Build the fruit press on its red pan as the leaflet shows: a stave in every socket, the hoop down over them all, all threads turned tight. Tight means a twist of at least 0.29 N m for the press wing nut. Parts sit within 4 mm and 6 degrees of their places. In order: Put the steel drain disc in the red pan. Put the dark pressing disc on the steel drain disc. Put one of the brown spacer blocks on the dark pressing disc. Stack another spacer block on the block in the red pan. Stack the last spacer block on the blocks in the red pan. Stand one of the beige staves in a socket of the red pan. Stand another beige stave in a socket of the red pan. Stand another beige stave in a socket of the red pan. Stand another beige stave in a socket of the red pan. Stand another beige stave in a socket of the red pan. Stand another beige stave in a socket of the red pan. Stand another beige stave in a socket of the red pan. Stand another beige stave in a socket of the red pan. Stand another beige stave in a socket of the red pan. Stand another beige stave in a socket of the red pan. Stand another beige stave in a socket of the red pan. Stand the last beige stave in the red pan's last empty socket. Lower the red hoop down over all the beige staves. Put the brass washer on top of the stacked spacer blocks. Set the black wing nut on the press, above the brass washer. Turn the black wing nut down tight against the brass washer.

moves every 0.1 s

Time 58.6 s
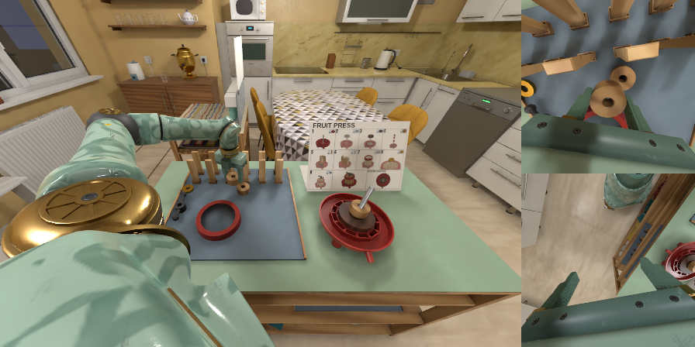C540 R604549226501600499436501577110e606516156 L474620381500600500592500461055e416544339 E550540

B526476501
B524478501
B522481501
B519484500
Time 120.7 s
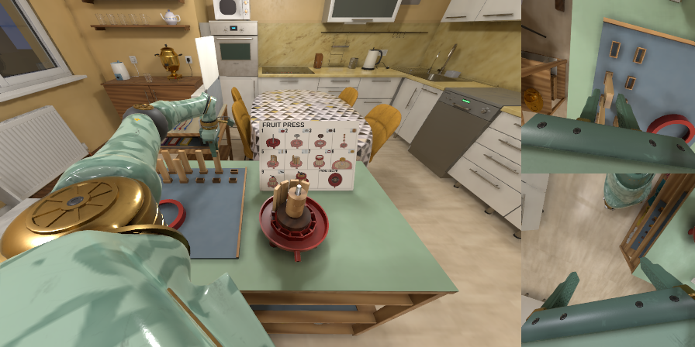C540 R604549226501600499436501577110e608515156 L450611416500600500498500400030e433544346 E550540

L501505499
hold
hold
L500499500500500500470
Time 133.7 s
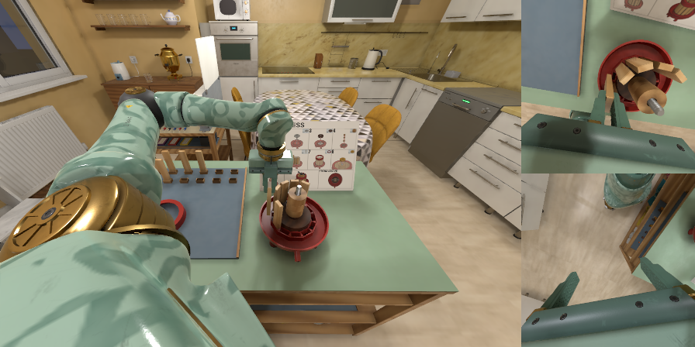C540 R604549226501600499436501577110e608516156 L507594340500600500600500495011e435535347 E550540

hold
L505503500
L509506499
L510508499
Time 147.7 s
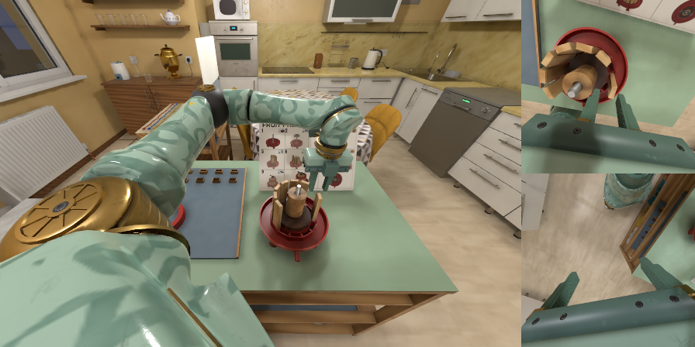C540 R604549226501600499436501577110e607515156 L542590340500600501600500500030e469534350 E550540

L462480519500485500500
L456495521499483501500
L453503523499483501500
L453506523500482501500
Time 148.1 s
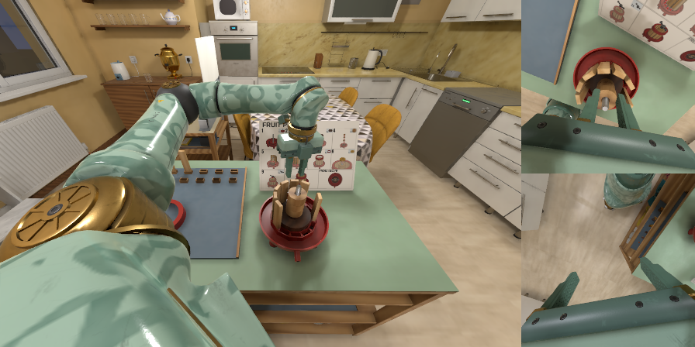C540 R604549226501600499436501577110e607515156 L524585349500600500597500524030e451533350 E550540

L453507523500482500500
L453507523500482500500
L453507523500483501500
L453507522500483501500
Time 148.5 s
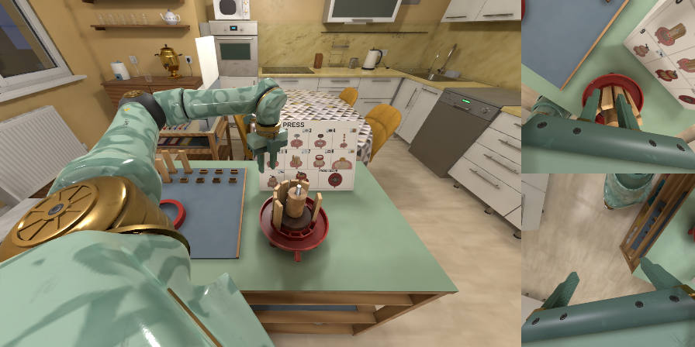C540 R604549226501600500436501577110e608515156 L504588360501600500587500549030e432537346 E550540

L453507522500482501500
L453507522500482501500
L453507523500482501500
L453507523500483500500
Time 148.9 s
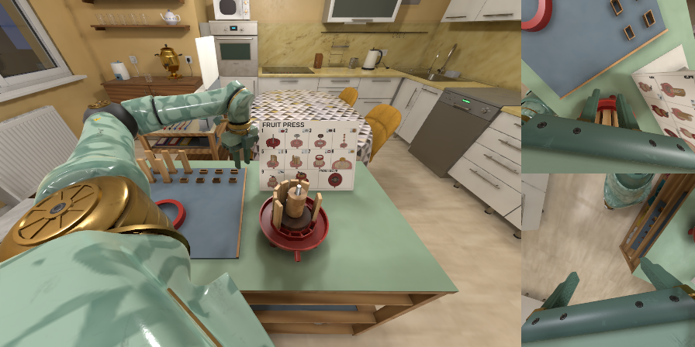C540 R604549226501600500436501577110e607515156 L483592370500600500570500571030e418540339 E550540

L453507522500483500500
L453507522500482501500
L454506523501482501500
Re500499500 L454506523501483500500e486507488
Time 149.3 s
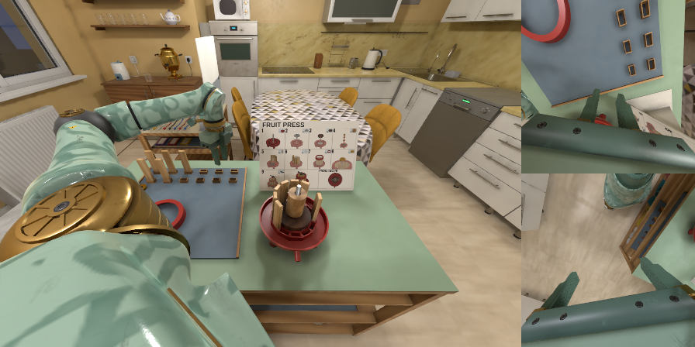C540 R604549226501600500436501577110e607515156 L463595380500600499549500587030e409542332 E550540

L453507522500483500500
L454507522500482501500
L454507522500482501500
L454506522501483500500
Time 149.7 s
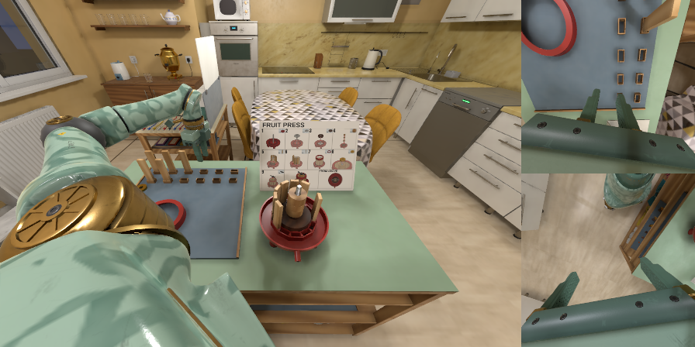C540 R604549226501600499436501577110e607515156 L443598391501600499524501597030e405544329 E550540

L457506521501484501500
L463505519501486501500
L474503513501490501500
L485501508500494501500
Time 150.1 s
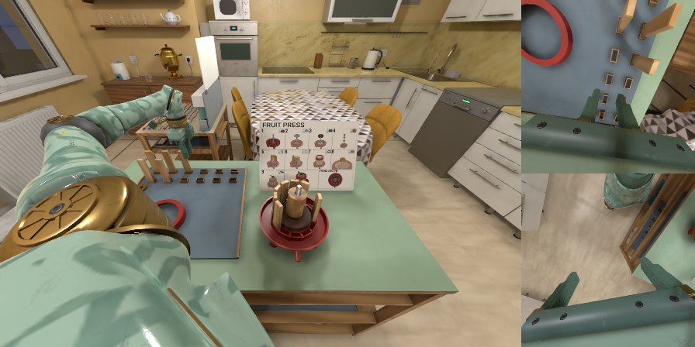C540 R604549226501600499436501577110e608515156 L427600398500600500503500600030e405543329 E550540

L493500504
hold
L500500500501500500500
hold
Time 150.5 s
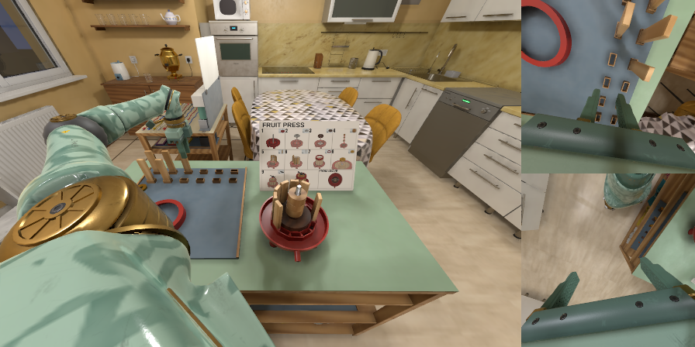C540 R604549226501600499436501577110e607515156 L425601400500600500501500600030e406543330 E550540

hold
hold
hold
B498501500
B493506500
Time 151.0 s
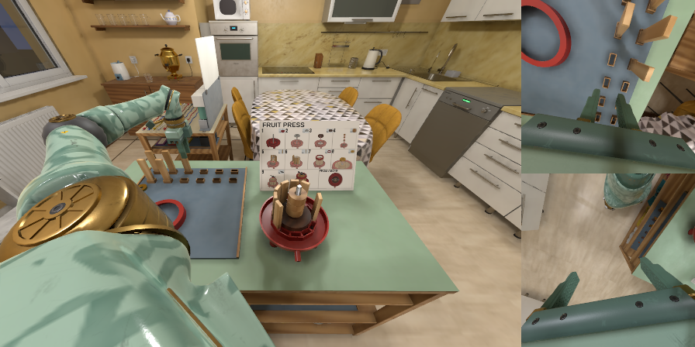C540 R604549226501600499436501577110e607515156 L425601400500600500501500600030e406543329 E550540

B486513500
B479519500
B474523500
B471525500
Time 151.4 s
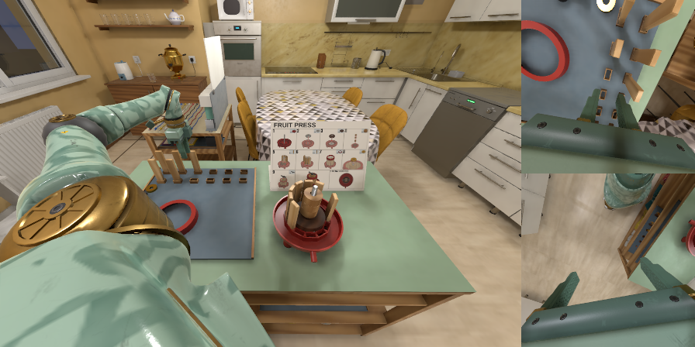C540 R604549226501600499436501577110e610515156 L425601400500600500501500600030e408543329 E550540

B471526500
B473524501
B476521501
B482516500
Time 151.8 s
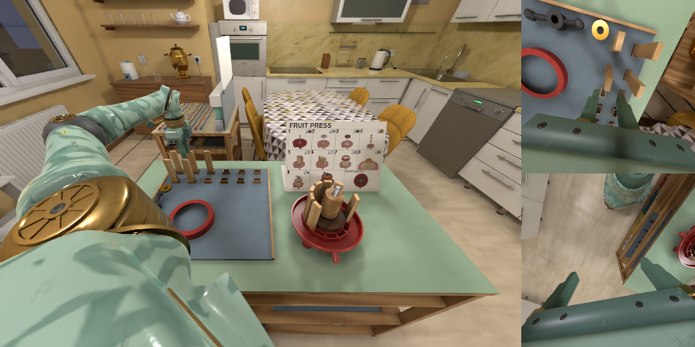C540 R604549226501600499436501577110e609515156 L425601400500600500501500600030e408543329 E550540

B489510500
hold
hold
hold
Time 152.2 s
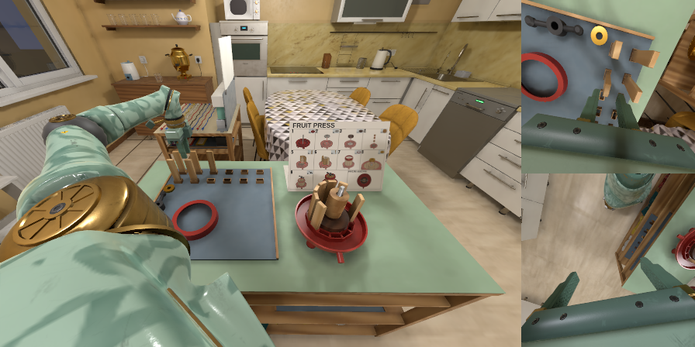C540 R604549226501600499436501577110e607515156 L425601400500600500501500600030e406543329 E550540

hold
hold
hold
hold
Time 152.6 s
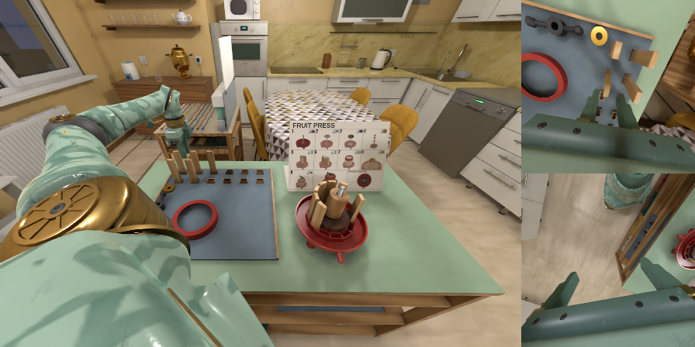C540 R604549226501600499436501577110e607515156 L425601400500600500501500600030e406543329 E550540

L500506499
L500513498500501500500
L501519498
L500523498
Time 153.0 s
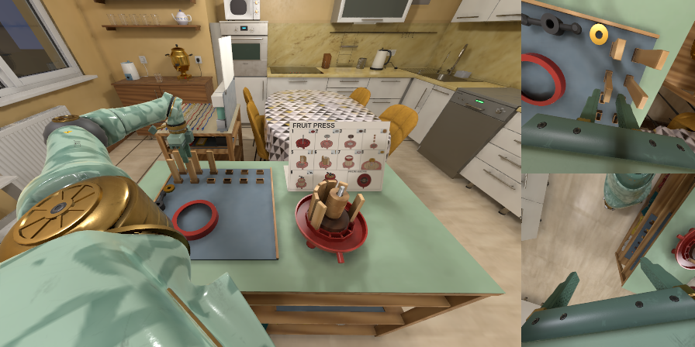C540 R604549226501600499436501577110e608515156 L425607399500600500502500600030e406544330 E550540

L500519499
L500513500
L500506500
hold
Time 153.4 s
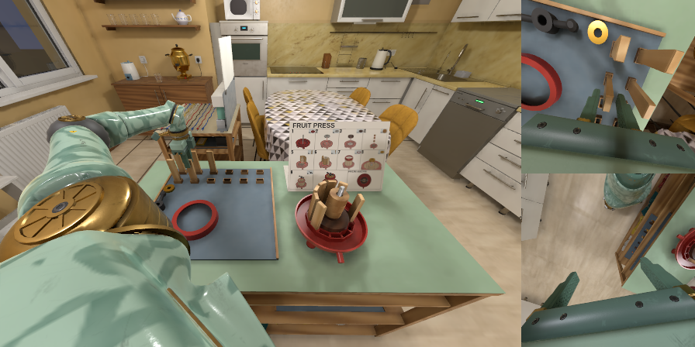C540 R604549226501600499436501577110e607515156 L425612399500600500502500600030e407544330 E550540

hold
L500499499500500500470
hold
hold
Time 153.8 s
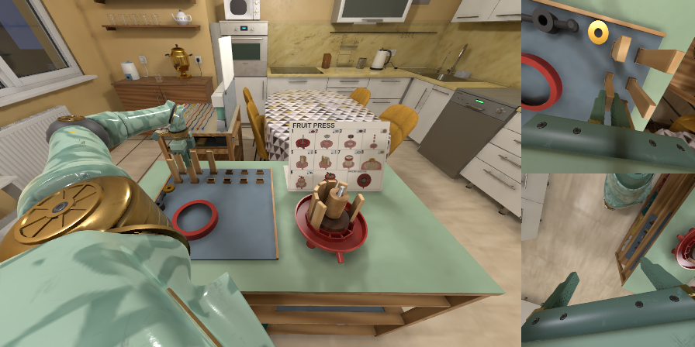C540 R604549226501600499436501577110e607515156 L425612399500600500502500600011e407544330 E550540

hold
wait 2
L500493500
L501485500500501500500
L510478496500503500500
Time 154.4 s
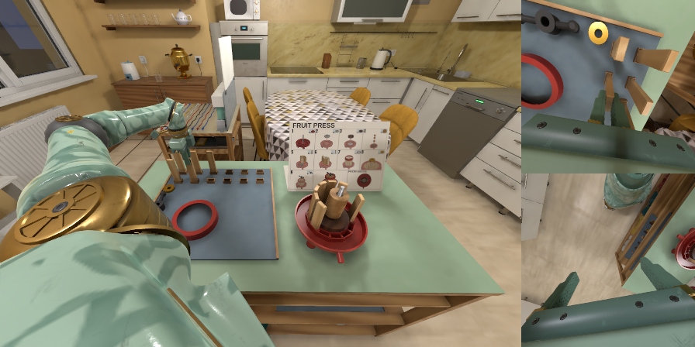C540 R604549226501600499436501577110e607515156 L425609399500600500502500600011e406544330 E550540

L522474492500504500500
L535476489500507500500
L546481486500509500500
L551484484500510500500
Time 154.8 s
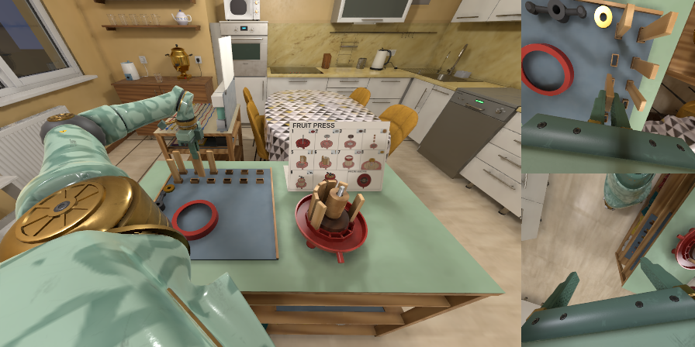C540 R604549226501600499436501577110e608515156 L440599394500600501512499599011e406542330 E550540

L551485483499510500500
L552485483499510499500
L552485484499510499500
L551485484499510500500
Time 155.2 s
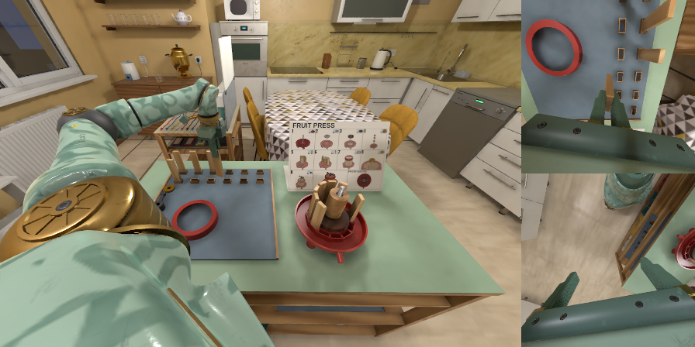C540 R604549226501600499436501577110e608515156 L462593387500600500527500596011e412541334 E550540

L551485483500510500500
L551485483500510499500
L551485483500511499500e528492517
L551484484500511500500e531490517
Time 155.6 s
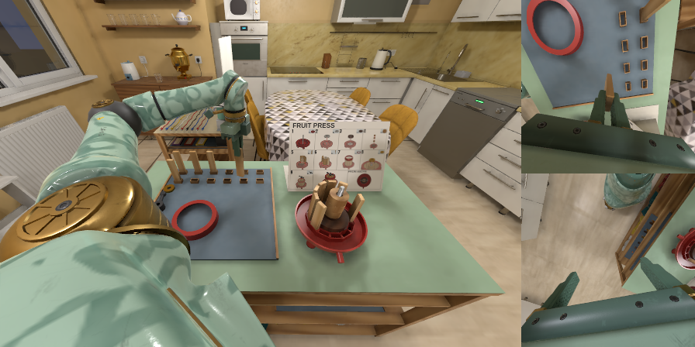C540 R604550226501600499436501577110e608516156 L485587379500600500542500591011e423539342 E550540

L551484484500510500500e535489517
L551485484499510500500
L551484484500510499500
L550484483500510499500
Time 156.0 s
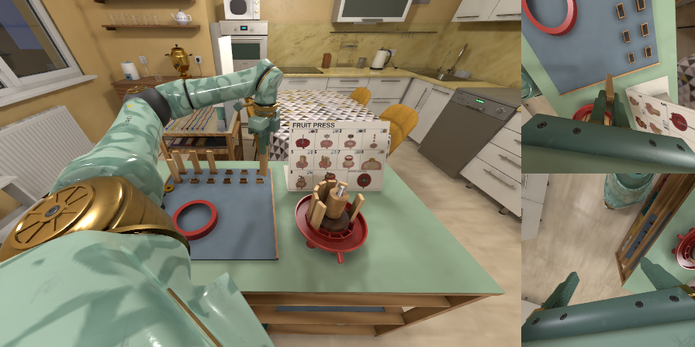C540 R604549226501600499436501577110e607515156 L507579372499600500556500583011e439534348 E550540

L550484483500510499500
L551485483500510499500
L551485484500510500500
L551484484500510500500
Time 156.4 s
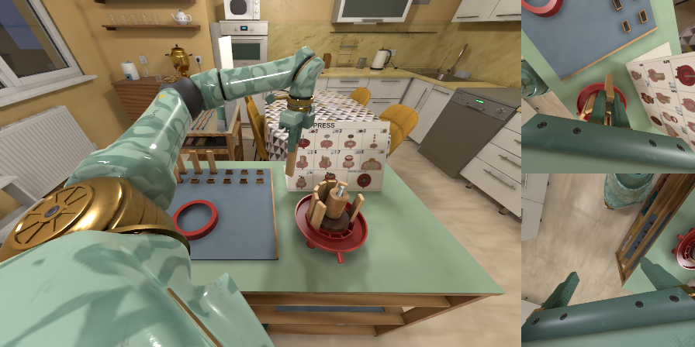C540 R604549226501600499436501577110e607515156 L529573364499600500568501574011e459529350 E550540

L550484483500510499500
L550487483501510499500
L551490483501510499500
L553495483500510499500
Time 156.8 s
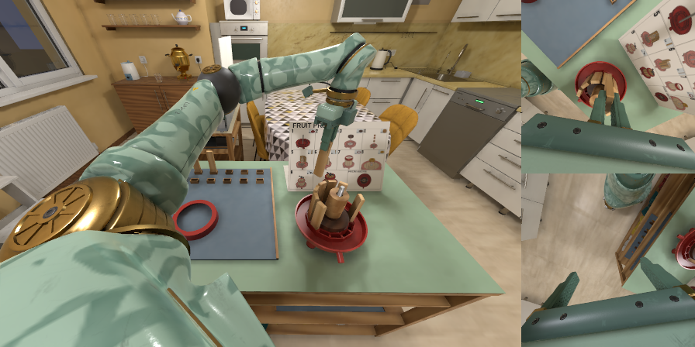C540 R604549226501600499436501577110e607515156 L552567357499600500578501562011e481525347 E550540

L553499484500510499500
L552502484501511499500
L548507485501510499500
L533526489501507499500
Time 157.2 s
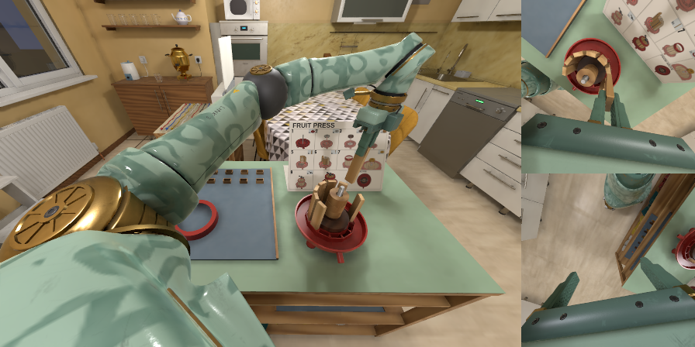C540 R604549226501600499436501577110e607515156 L574568349499600500587501549011e504524335 E550540

L518544495
L508549500500501499500
L503546501500501500500
L501534500
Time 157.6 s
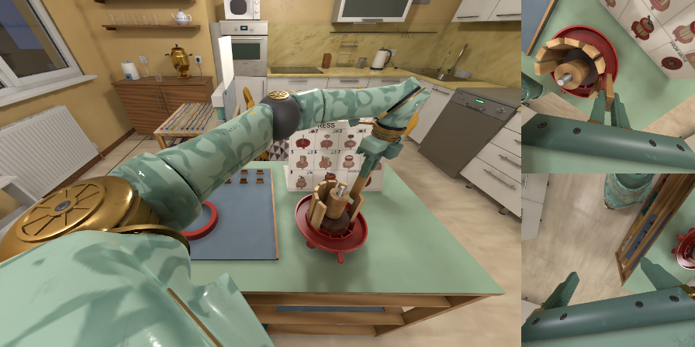C540 R604549226501600499436501577110e607515156 L580588347500600500589500546011e509535334 E550540

L500520499
L499509500
hold
hold
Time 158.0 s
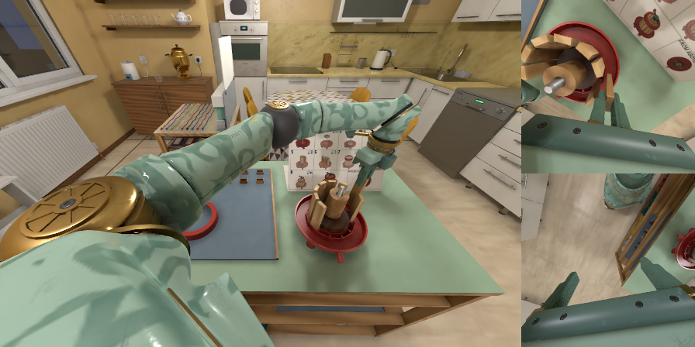C540 R604549226501600499436501577110e607515156 L580594348500600500589500546011e509539334 E550540

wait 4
L499499500
hold
hold
L496502498
L492506495
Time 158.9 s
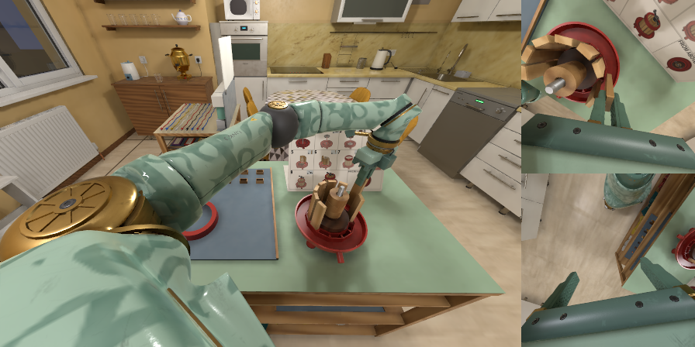C540 R604549226501600499436501577110e607515156 L579594347500600500589500546011e508539335 E550540

L489509495
L490511495
L494511496500500500500
L497510498
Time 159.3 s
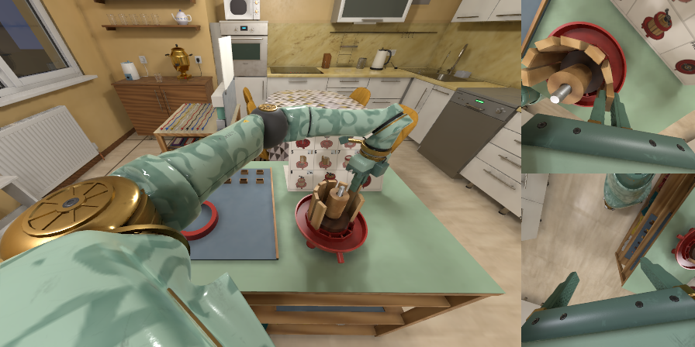C540 R604549226501600499436501577110e607515156 L576599345500600500589500546011e504541338 E550540

L499510499
L500511500
L500510500
L500508500
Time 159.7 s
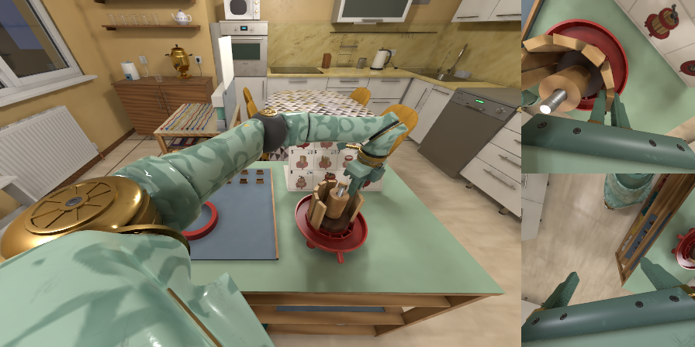C540 R604549226501600499436501577110e607515156 L576603345500600500589500546011e504544338 E550540

L499505499
hold
hold
hold
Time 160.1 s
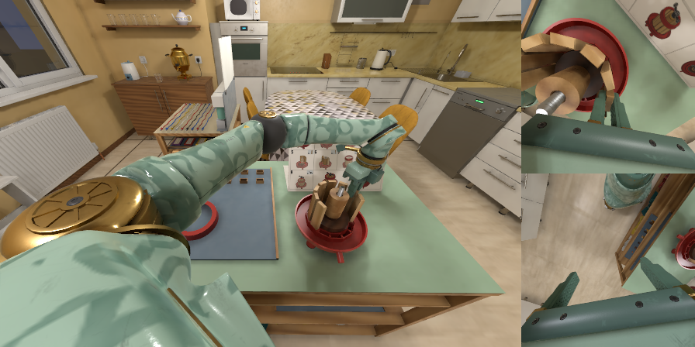C540 R604549226501600499436501577110e607515156 L576604345500600501589499546011e503545338 E550540

L500501500500500500519
hold
hold
hold
L499499499
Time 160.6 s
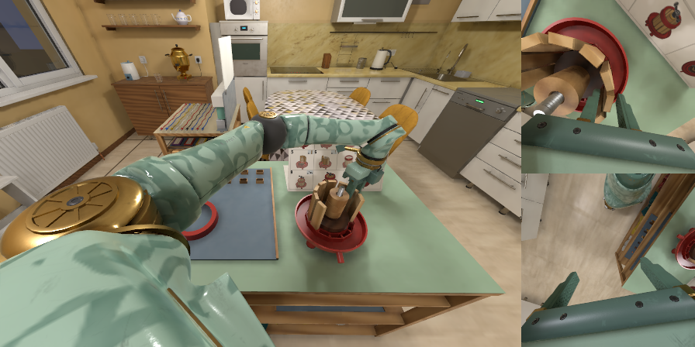C540 R604549226501600499436501577110e607515156 L576605345500600501589499546030e503545338 E550540

hold
hold
hold
L500493500
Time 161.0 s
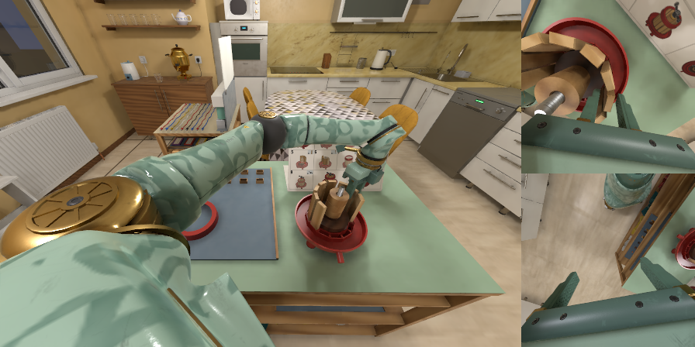C540 R604549226501600499436501577110e607515156 L576605345500600501589499546030e503545338 E550540

L499484500
L493473502500499500500
L486467507500497500500
L471475515499493500500
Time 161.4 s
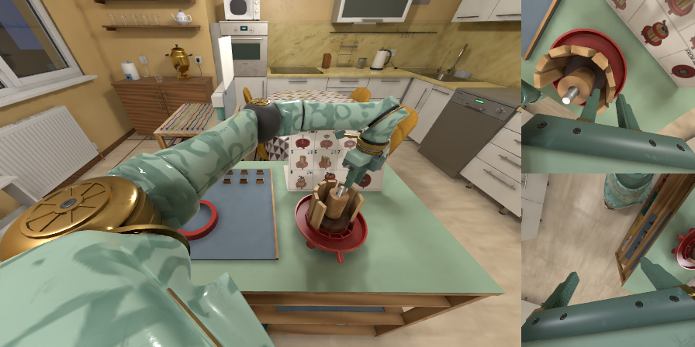C540 R604549226501600499436501577110e607515156 L571593348501600501587499549030e500539340 E550540

L458488521499490501500
L452498524500489501500
L451503525500489500500
L450504525499489500500
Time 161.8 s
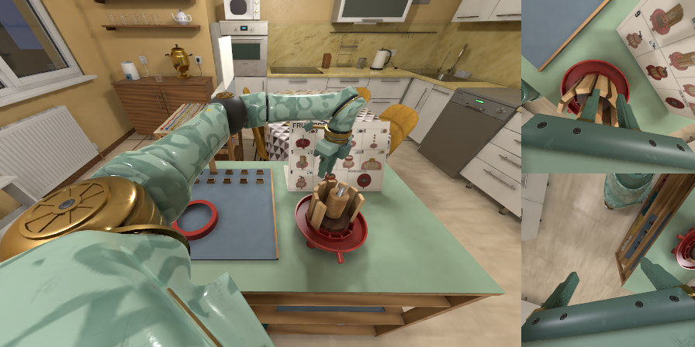C540 R604549226501600499436501577110e607515156 L551592359501600501578499563030e481538348 E550540

L450504525499488500500
L450504525500488501500
L450504525500489501500
L451504524500489501500
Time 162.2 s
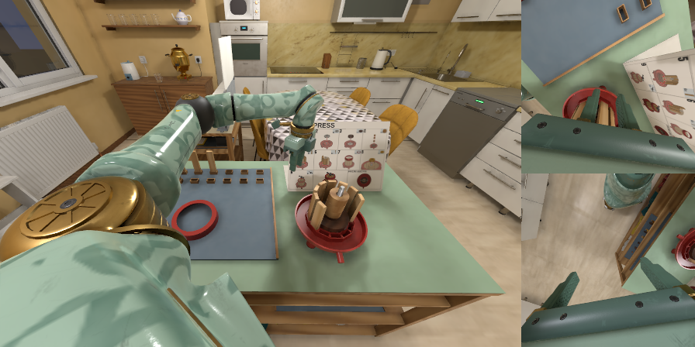C540 R604549226501600500436501577110e607515156 L529594370500600500566499575030e461539351 E550540

L451503524500488500500
L451503525500488500500
L451504525500489501500
L451504524500489501500
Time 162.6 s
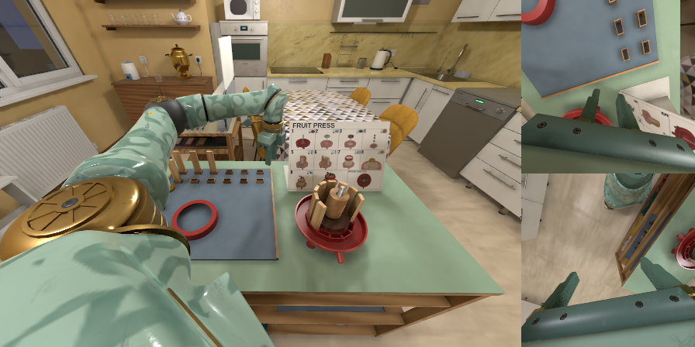C540 R604549226501600500436501577110e607515156 L508596381500600500551500586030e444541350 E550540

L451504524500488500500
L451503524500488500500
L451503525500489501500
L452504525500489501500
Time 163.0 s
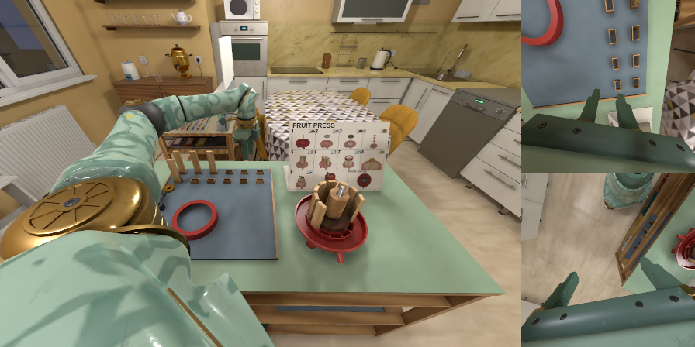C540 R604549226501600500436501577110e608515156 L487598392500600500535500594030e432541346 E550540

L452504524500488500500
L451503524500488500500
L451503524500489500500
L451503524501489500500
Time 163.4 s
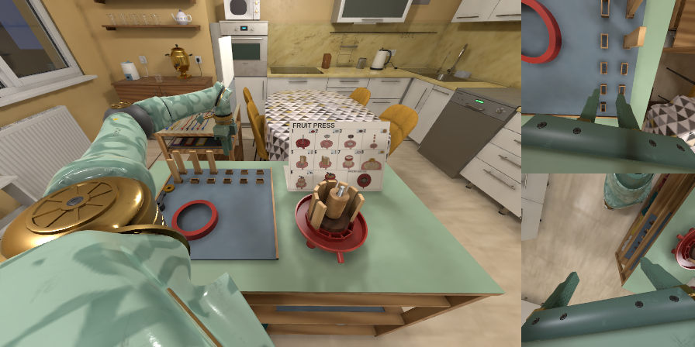C540 R604549226501600500436501577110e607515156 L465599403501600499518500598030e426542343 E550540

L452503524501489501500
L455503523501489501500
L461504520500491500500
L472503514500494500500
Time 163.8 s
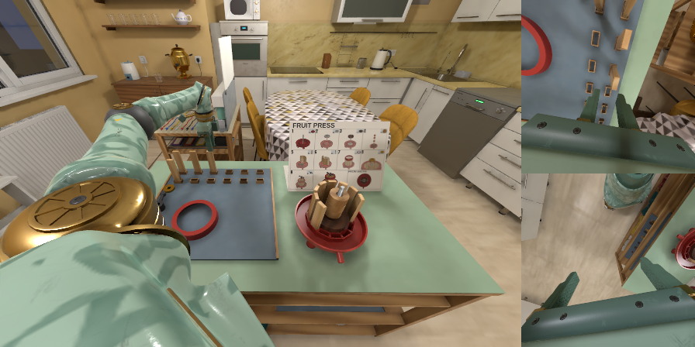C540 R604549226501600500436501577110e608515156 L447601413501600499503501600030e426542343 E550540

L483502509501496501500
L493501505501498501500
L498500501
hold
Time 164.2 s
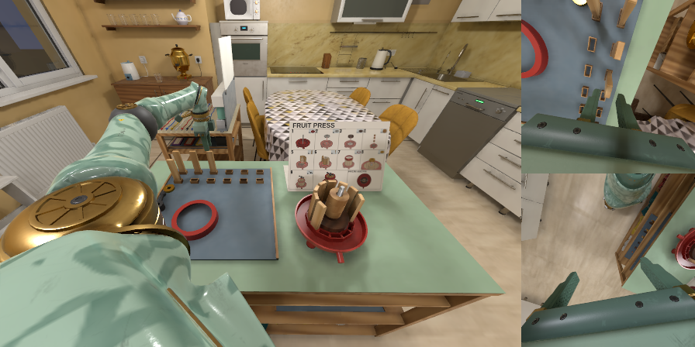C540 R604549226501600499436501577110e607515156 L444602415500600500501500600030e428543344 E550540

hold
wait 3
L501500500
hold
hold
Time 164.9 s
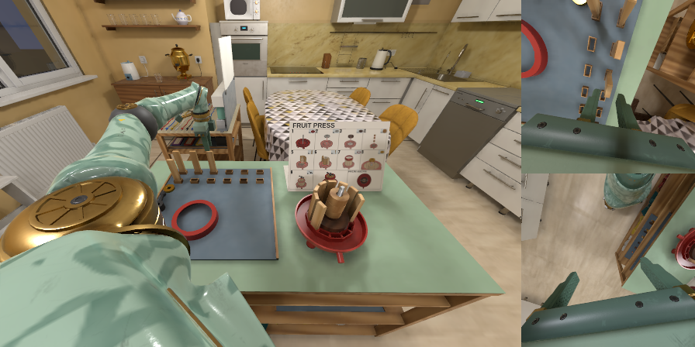C540 R604549226501600499436501577110e607515156 L444602415500600500501500600030e428543344 E550540

hold
L500505499
L500511499500501500500
L499518500
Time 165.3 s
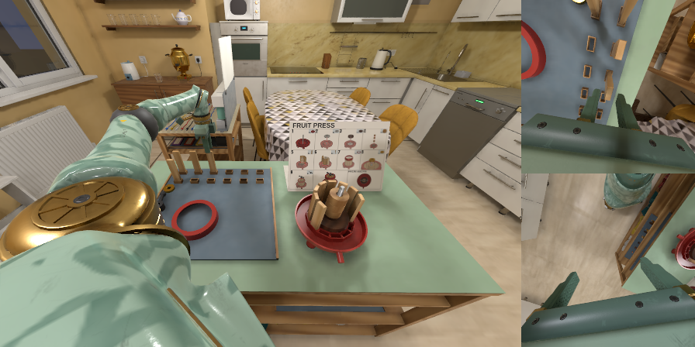C540 R604549226501600499436501577110e607515156 L444605415500600500502500600030e428543344 E550540

L499521500
L500518500
L500511500
L500505499
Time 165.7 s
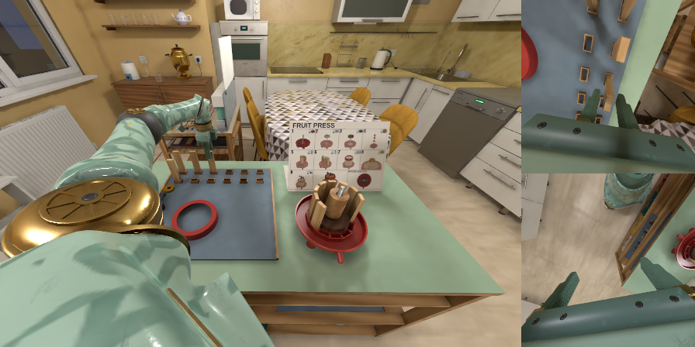C540 R604549226501600499436501577110e607515156 L444612415500600500502500600030e429546345 E550540

hold
hold
L500499500500500500470
hold
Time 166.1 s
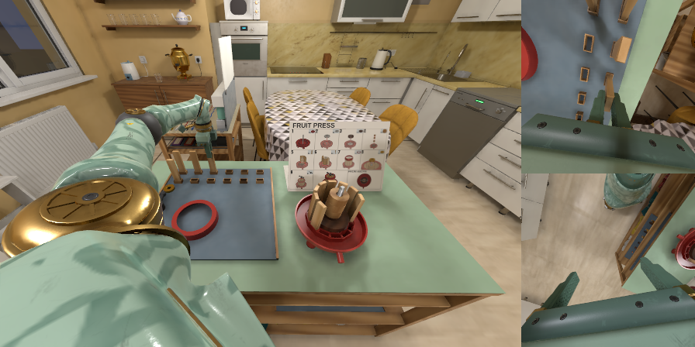C540 R604549226501600499436501577110e607515156 L444612415500600500502500600011e429546345 E550540

hold
hold
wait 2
L499493500
L501485499500501500500
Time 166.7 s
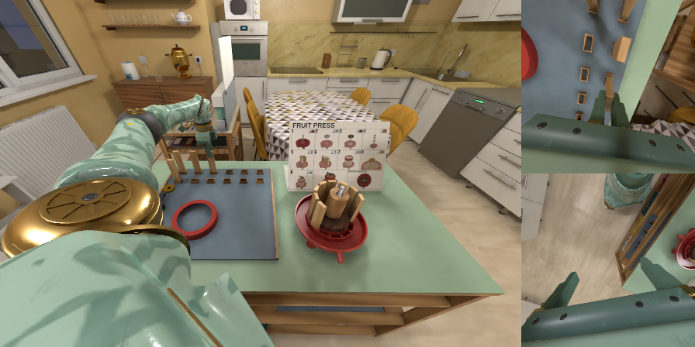C540 R604549226501600499436501577110e607515156 L444611415500600500502500600011e429545345 E550540

L509477494500504500500
L519472487500508500500
L530474480500513500500
L538480475499517500500
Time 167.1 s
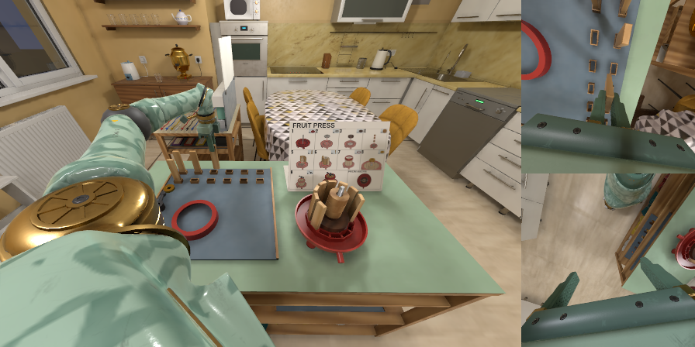C540 R604549226501600499436501577110e608515156 L452601410500600501514499599011e424542342 E550540

L542483473499519500500
L543483472499519499500
L543482472499519499500
L542483472499519500500e506495504
